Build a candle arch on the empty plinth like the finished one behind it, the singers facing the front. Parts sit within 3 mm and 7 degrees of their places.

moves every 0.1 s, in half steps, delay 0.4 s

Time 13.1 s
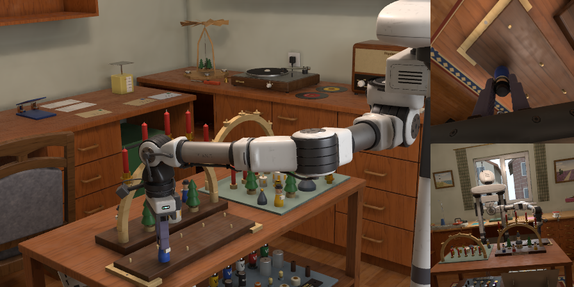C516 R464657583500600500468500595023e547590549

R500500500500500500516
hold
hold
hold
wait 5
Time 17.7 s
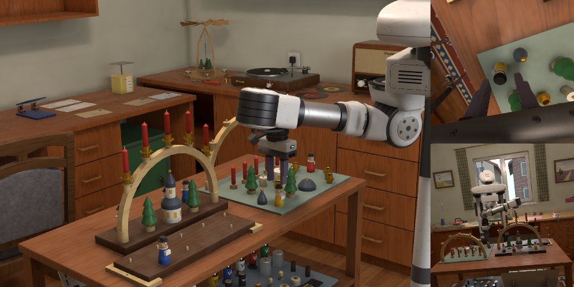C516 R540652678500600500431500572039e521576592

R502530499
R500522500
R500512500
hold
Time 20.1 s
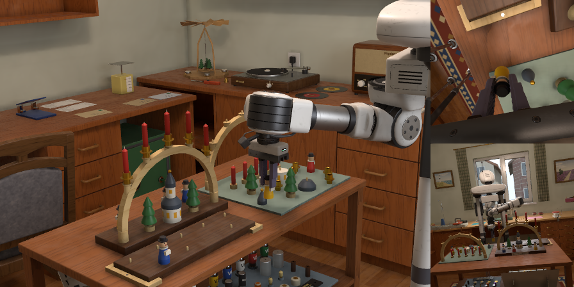C516 R529649662500600500428500569023e530574571

R442500423498494501500
R448510433
R459516446500496500500
R475520468
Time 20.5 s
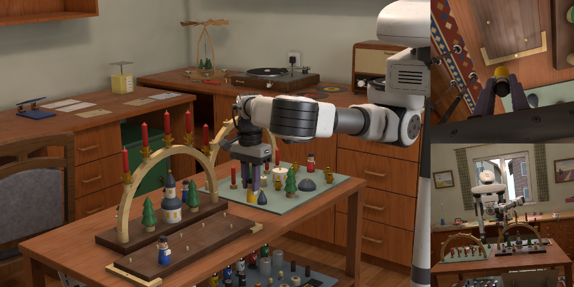C516 R518646646500600501426500567023e539574560

R489518485
R496510495
R499504498
hold
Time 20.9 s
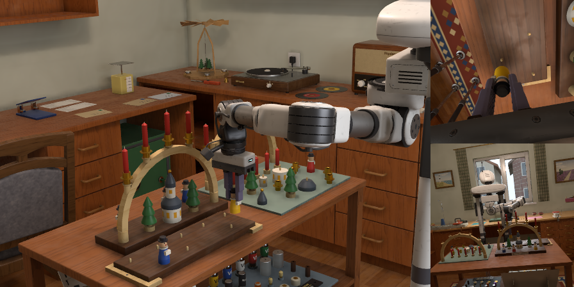C516 R506648631500600500423500564023e546577552

hold
R500510504499500503500
R500520509498500505500
R499526507
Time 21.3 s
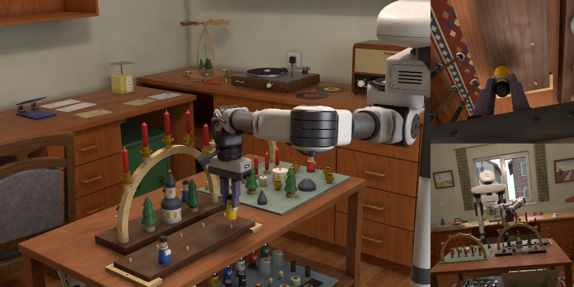C516 R505650629500600500423500564023e546577551

R499526503
R500522500
R500516500
R500510500
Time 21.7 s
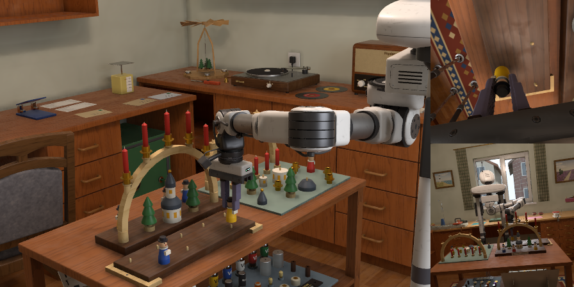C516 R505654631498600499424499564023e545578552

hold
hold
R500500500500500500516
hold
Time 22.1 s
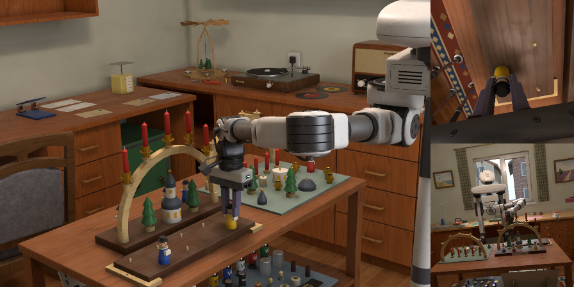C516 R505658631498600499423499564023e544580552

hold
hold
hold
hold
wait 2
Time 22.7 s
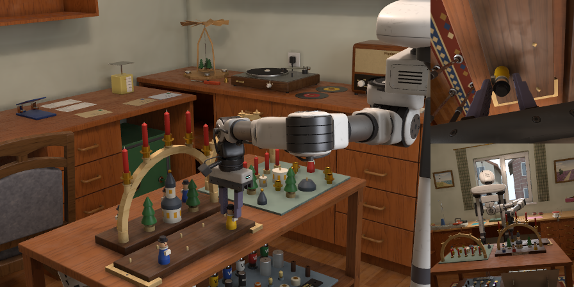C516 R505658631498600499423499564039e544580552

R500484500
R500468500
R502450504500498500500
R508440512500494500500
R523446536500474500500
R536460561500454500500
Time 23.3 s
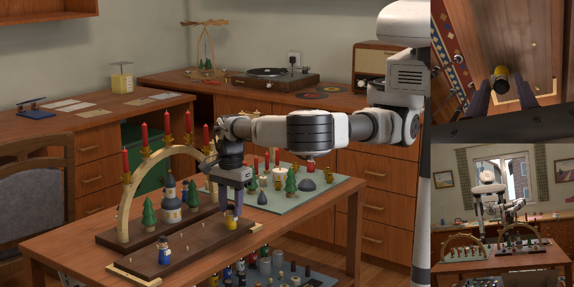C516 R505654631498600499423499564039e545578552

R547472580500444500500
R554478592502444499500
R556484597502448499500
R556490597500450500500
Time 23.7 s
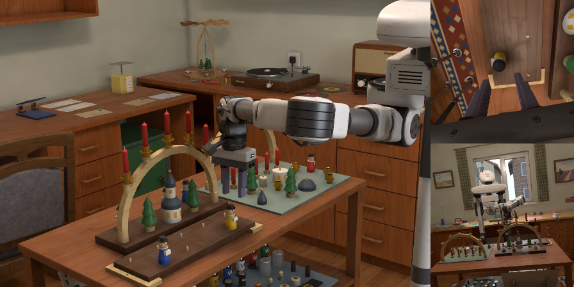C516 R509643638498600499413499549039e543571556

R558492597500452500500e452488585
R558496597502454499500e449518586
R556498597502456499500e453518591
R556500597502456499500e463500600
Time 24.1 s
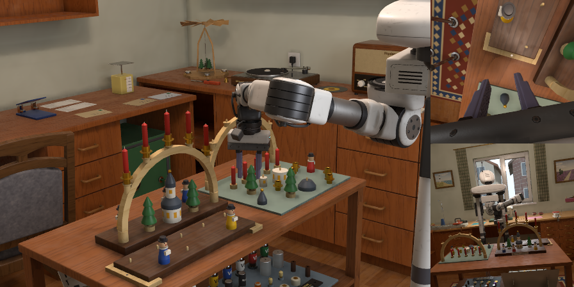C516 R521639659499600498401499511039e533564572

R558500597502456499500e474490608
R558500597502458499500
R556502597501458502500
R556506597501456502500e489512612
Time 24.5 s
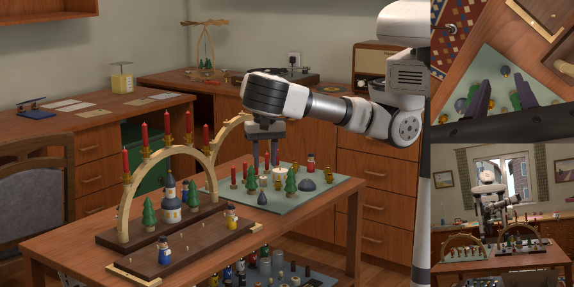C516 R534639680500600499403500477039e523566593

R558506597503456501500e491530609
R557508595502456499500e502522608
R556508596502456499500
R556510597503456501500
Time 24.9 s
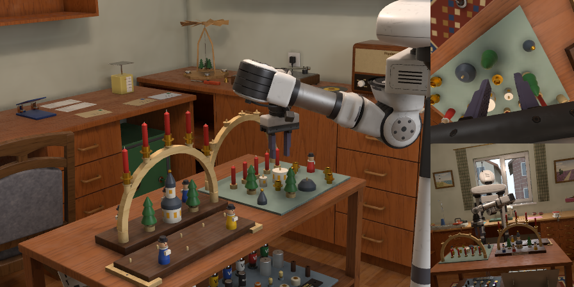C516 R545639699500600499413499451039e521564612

R558512597501454502500
R557514595501452502500
R556516596503448501500
R554520592502444499500
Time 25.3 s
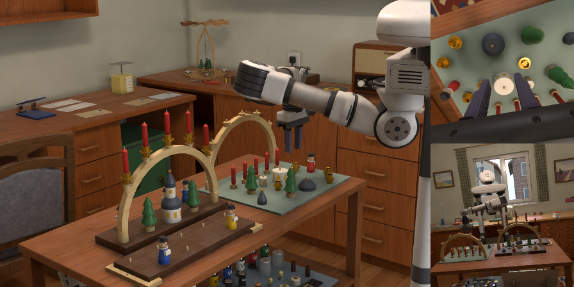C516 R559641723500600500437500422039e523568642

R547524576502446499500
R535524559501452502500
R521520537501466502500
R511518519502482499500
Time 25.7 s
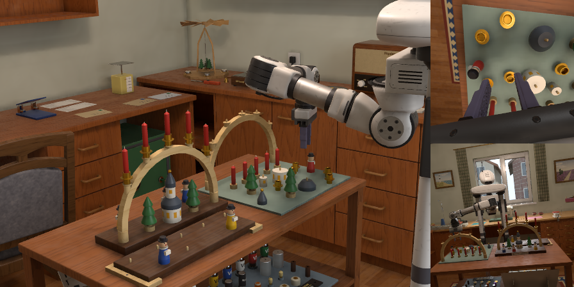C516 R571645744500600500472500404039e532570665

hold
hold
R499500498500500500500
hold
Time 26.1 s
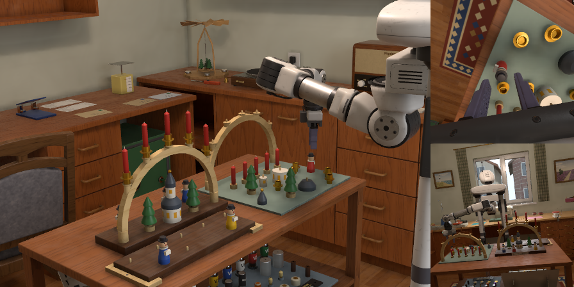C516 R576650753500600500498500400039e538572674

R498504501
R496516500
R491530500
R491538500
R494542501
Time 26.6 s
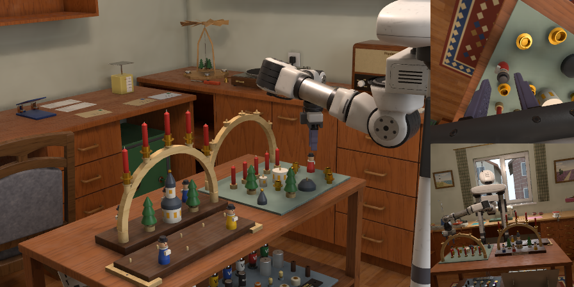C516 R576650753500600500498500400039e538573674

R498536501
R500526500
R500512500
hold
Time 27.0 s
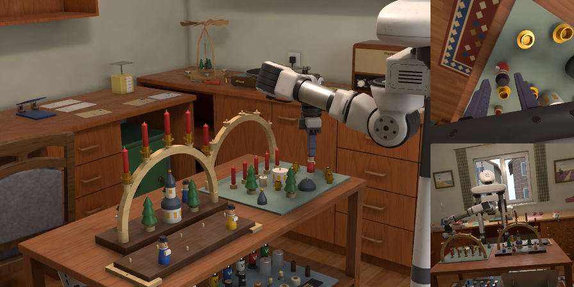C516 R574657753500600500498500400039e537576674

hold
R500500500500500500461
hold
hold
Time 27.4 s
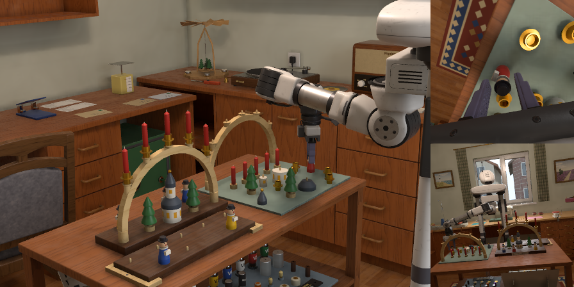C516 R574662753500600500498500400039e537578675

hold
hold
hold
hold
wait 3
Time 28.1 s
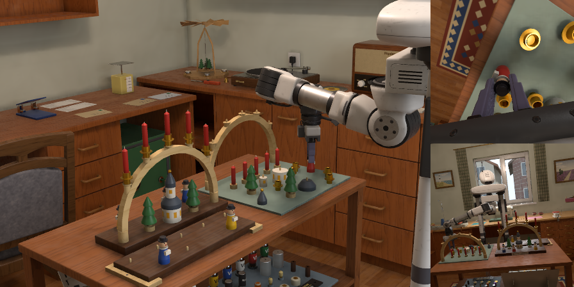C516 R574662753500600500498500400023e537578675

R499486498
R498468495500502500500
R485446476500514500500
R472432456500528500500
R458436435500538500500
R450446422500544500500
R445458415497544499500e457482408
